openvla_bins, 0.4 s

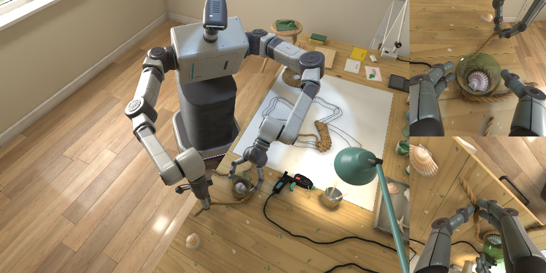R 6 247 959, 22 71 67, -21 -64 74, 6, tips 0 -15 147, 12 7 148, -12 9 148. L 144 176 990, -43 89 13, -80 -44 40, 84, tips 0 51 146, 12 -49 147, -12 -50 147. Camera 945, -4 -63 -77

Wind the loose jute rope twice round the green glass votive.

128 128 128 128 128 128 0 128 128 128 128 128 128 128 128 128 128 128 128 135 165 168 169 128 128 128 128 128 128 128 128 128
